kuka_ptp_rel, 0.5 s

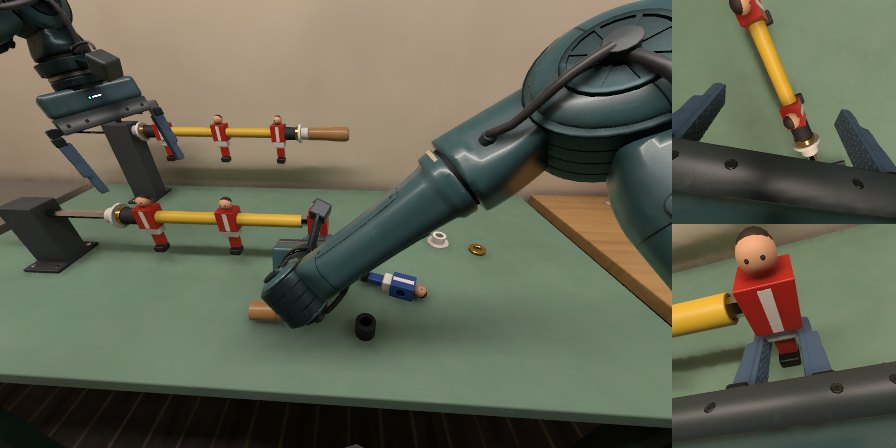R joints 121 -10 -126 105 -135 79 132, 514 64 74, 94 0 -35, 0 -100 1, 27. L joints 137 50 -125 71 -53 96 -109, 500 350 219, 5 -21 -98, -80 58 -17, 110. Torso joints 245. Base. Head 4 33. Camera 118 6 373, 83 5 -55, 7 -100 0

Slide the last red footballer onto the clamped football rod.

R: PTP_REL {A1 -3.08, A2 -1.34, A3 2.89, A4 -3.72, A5 -0.28, A6 2.04, A7 -3.35}
R: GRIP(14.4)
